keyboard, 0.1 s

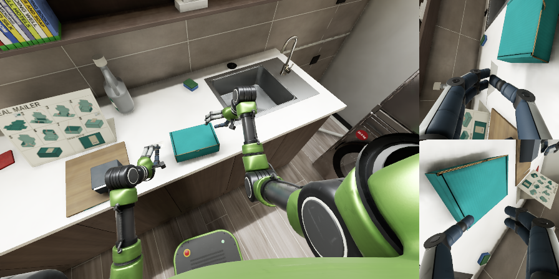R 13 676 538, -76 65 3, -65 -75 -14, 53, tips 0 -36 145, 12 35 147, -12 34 147. L -233 662 383, 10 35 93, 22 91 -36, 0, tips 0 7 144, 12 -5 146, -12 -5 146. Base. Camera 1742, 0 84 55, 100 0 0

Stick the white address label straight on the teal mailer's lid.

R> x1 L> d19 f1 w13
